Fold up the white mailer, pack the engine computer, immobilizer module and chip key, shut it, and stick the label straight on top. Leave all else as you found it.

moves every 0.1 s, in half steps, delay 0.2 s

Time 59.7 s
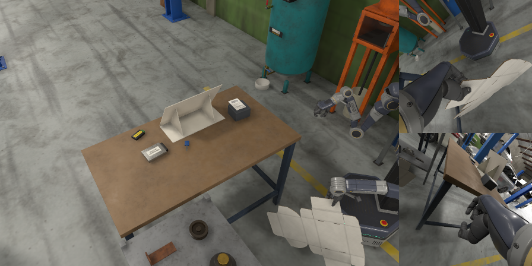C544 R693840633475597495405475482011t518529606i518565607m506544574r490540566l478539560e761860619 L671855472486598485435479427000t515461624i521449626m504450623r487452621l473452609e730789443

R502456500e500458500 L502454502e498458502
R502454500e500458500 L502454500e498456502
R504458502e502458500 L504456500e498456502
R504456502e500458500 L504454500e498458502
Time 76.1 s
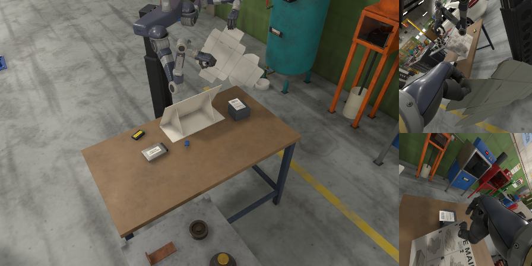C544 R503755658526597500597474502011t518529606i518565607m506544574r490540566l478539560e446787651 L545763817493599486540515590000t515461624i521449626m505450624r488452621l473453609e485725862

B468437524
B469438523
B471440522
Lt502465481l502501500 B472443521
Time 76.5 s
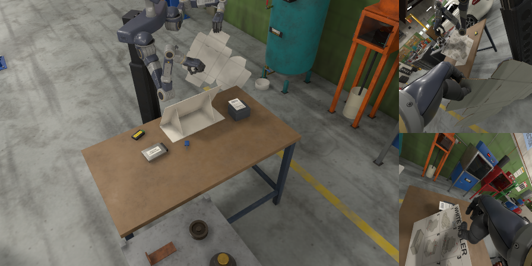C544 R486755643526597502596474509011t518529606i518565607m506544574r490540566l478539560e430787633 L516763805494599486534515593000t515461624i521449626m505450624r488452621l473453609e454725846

B473445520
B474448519
B475451518
B477455517
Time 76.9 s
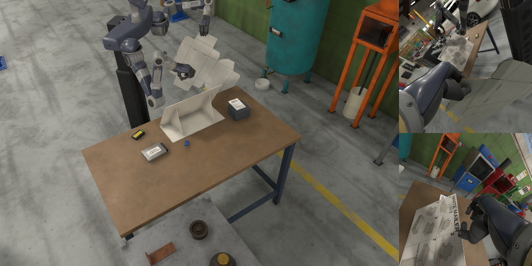C544 R472755629525597504596474515011t518529606i518565607m506544574r490540566l478539560e417787616 L492763793495599486528515595000t515461624i521449626m505450624r488452621l474453609e428725830

B479458515
B481462514
Ll500501499 B483466512
B485471511
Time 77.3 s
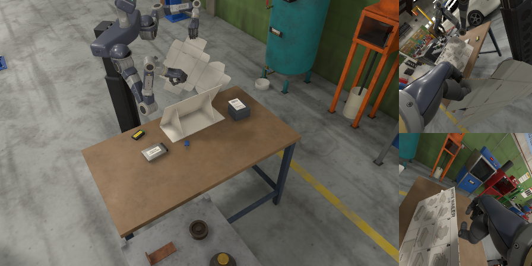C544 R461755618525597505595474519011t518529606i518565607m506544574r490540566l478539560e407787602 L473763782496599485523515596000t515461624i521449626m505450624r488452621l474453609e408725817

B487475509
B490480507
B492485506
B494490504
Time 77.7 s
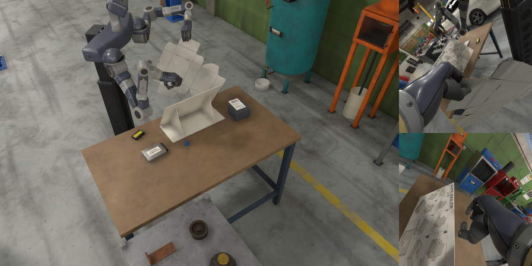C544 R455755610525597506594474522011t518529606i518565607m506544574r490540566l478539560e402787593 L461763775496599485520515597000t515461624i521449626m505450624r488452621l474453608e397725808

B497494502
hold
hold
hold
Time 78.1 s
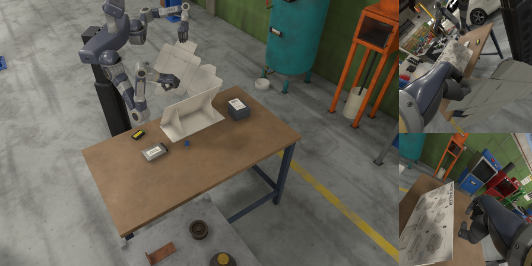C544 R452755608525597506594474523011t518529606i518565607m506544574r490540566l478539560e401787591 L457763772496599485519515597000t515461624i521449626m505450624r488452621l474453608e393725806

hold
hold
hold
hold
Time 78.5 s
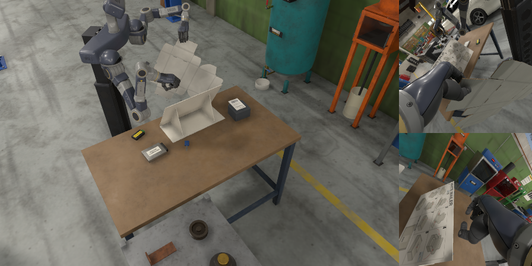C544 R453755608525597506594474523011t518529606i518565607m506544574r490540566l478539560e401787591 L458763773496599485519515597000t515461624i521449626m505450624r488452621l474453608e393725806

hold
Lt503465481l499500500
B497493506
B492479517
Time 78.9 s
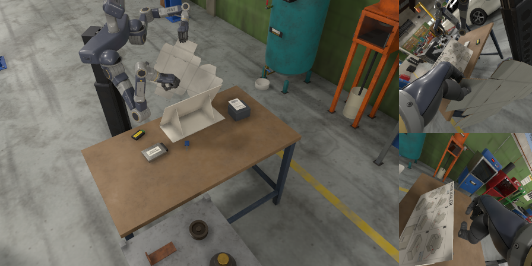C544 R453755608525597506594474523011t518529606i518565607m506544574r490540566l478539560e401787591 L458763773496599485519515597000t515461624i521449626m505450624r488452621l474453608e393725806

B487464528
B483455535
B482451538
Ll501501500 B483453537
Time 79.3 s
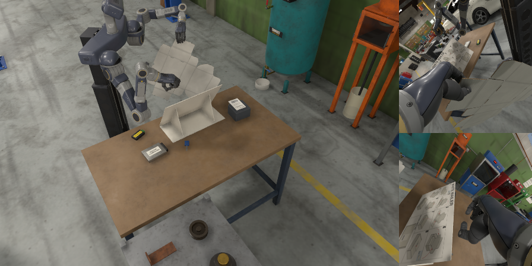C544 R452755605524597507592475529011t518529606i518565607m506544574r490540566l478539560e400787582 L447763770497599485513516598000t515461624i521449626m505450624r488452621l473453608e376724796

B486462531
B491475520
B497490508
hold
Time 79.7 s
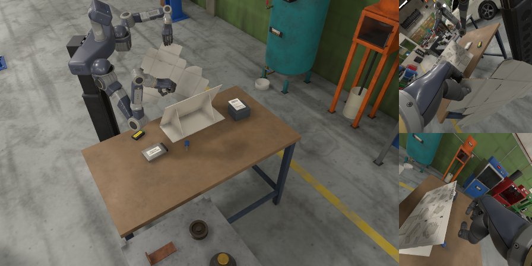C544 R448755595524597511589474538011t518529606i518565607m506544574r490540566l478539560e400787572 L427762759499599485503515599000t515461624i521449626m505450624r488452621l473453609e358725782

hold
hold
hold
hold
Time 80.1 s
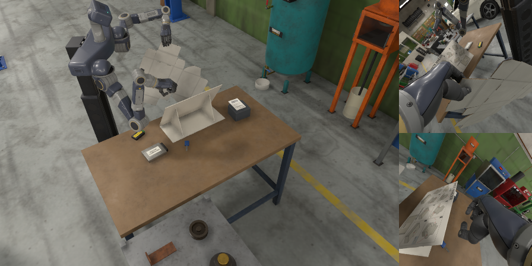C544 R450755598523597510589475539011t518529606i518565607m506544574r490540566l478539560e401787572 L427763761499599484503516599000t515461624i521449626m505450624r488452621l473453609e357725782

hold
hold
hold
hold
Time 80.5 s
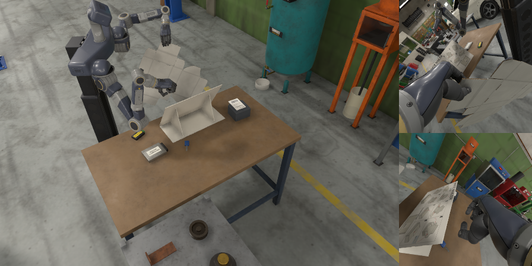C544 R449755596524597510589474539011t518529606i518565607m506544574r490540566l478539560e400787571 L426763759499599485503515599000t515461624i521449626m505450624r488452621l473453609e357725782

Ri500501501
Rt500494507i499510505m499501506r500500501
Rt500475515i499531509m498512524r499503517l501499507
Rt499453510i501550503m497549539r496528543l499509532
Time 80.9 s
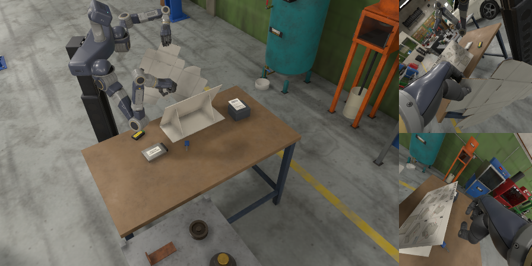C544 R449755597524597510589474539012t518528607i518566608m506544575r490540566l478539560e400787571 L426763760499599485503515599000t515461624i521449626m505450624r488452621l473453609e357725782

Rt497447494i504548494m498572529r495568542l494545544
Rt497462487m500567508r497583517l489580518
Ri503514493r501554497l493570493
Rt500494495m501518493r503520493l497536482
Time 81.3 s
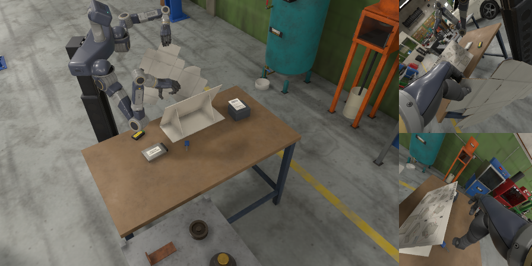C544 R449755597524597510589474539096t516475616i519621611m503603617r485588616l475566604e400787571 L426763760499599485503515599000t515461624i521449626m505450624r488452621l473453609e357725782

Rt500498497r501510495l501511490
R493502493500504500500t500503503i500496504m500497504r500500502l502497503
R475518477502516502500t500512509i500488510m500489509r500497504l502497503e470512484
R456532460501530506500t500510507i500496503m500497501r500496504l501498502e441522471 Ll502501499
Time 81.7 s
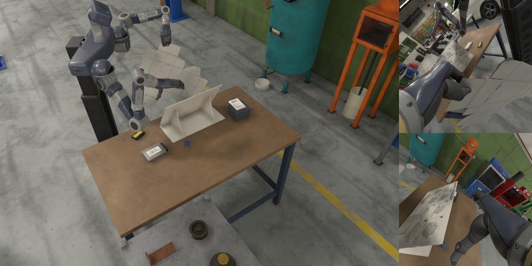C544 R449755597524597510589474539096t515464607i521630607m504630609r487628607l470622587e400787571 L426763760499599485503515599000t515461624i521449626m505450624r488452621l473453609e357725782

R450536452503536506500t500501501i500498502m500497502r500498502l501497502e431524471
R450536452503536506500t500499499i500496503m500496503r500495503e430524479
R450538452503534508500i500496504m500496504l500498502e431524488
R451540454501534508500t500502501i500496503m500497502r500497502e430524497 Ll499500500
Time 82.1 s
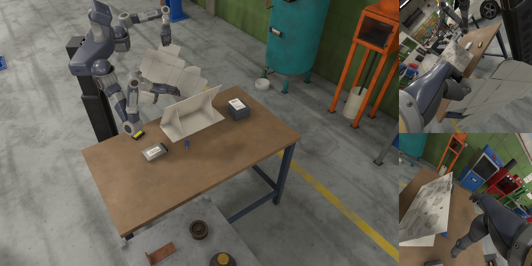C544 R440762588522597507596477518096t515472614i521623613m504623615r487623611l472616593e386792566 L426763760499599485503515599000t515461624i521449626m505450624r488452621l474453608e357725782

R455542456501536508500e434526510
R457542458501536508500t500502501e439528525
R461546459501534508500t500503502i500497501m500498501e437528535
R466552464501534508500t501515507i500490504m500494502e441532553
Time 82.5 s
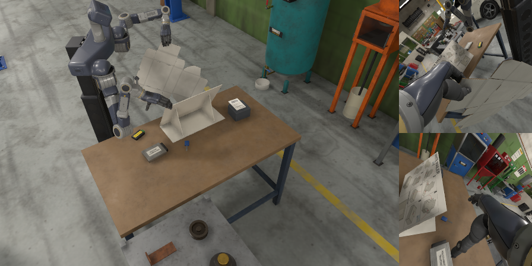C544 R430771579518598503598483491096t515474615i521618617m504619618r487619614l472616594e371798569 L426763760499599485503515599000t515461624i521449626m505450624r488452621l473453608e357725782

R474556467501536508500t500501501i500501500m499500500 Ll501501499
R479560471501536506500i500504498m500502499
R483566474503536506500
R487568476501534506500
